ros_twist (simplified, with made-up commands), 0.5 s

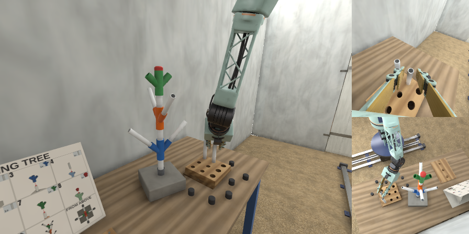R 887 -266 146, 35 -62 -70, -87 -50 0, 44. Camera 511 494 534, 63 -73 -27, -75 -66 1

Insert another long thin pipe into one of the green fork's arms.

twist: {linear: {x: 0.000, y: 0.000, z: 0.000}, angular: {x: 0.00, y: 0.00, z: 0.00}}
gripper: {position: 0.005}
